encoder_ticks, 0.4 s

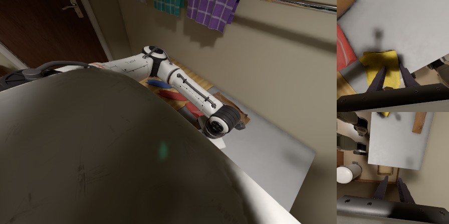R joints 107 59 -89 108 98 -98 -40, 452 -284 1032, 14 0 -99, 99 -1 14, 34. L joints 71 29 -96 116 65 -89 63, 352 105 776, 5 10 -99, -44 -89 -11, 48. Torso joints 340. Base. Head 50 55. Camera 116 55 1298, 37 44 -82, 77 -64 0
3271,2722,1041,3281,3161,937,1597,34,2860,2383,953,3371,2792,1030,2764,48,340,0,0,2048,2616,2675

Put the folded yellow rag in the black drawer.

3271,2721,1041,3280,3160,937,1597,34,2857,2384,951,3366,2788,1034,2760,31,340,0,0,2048,2615,2674
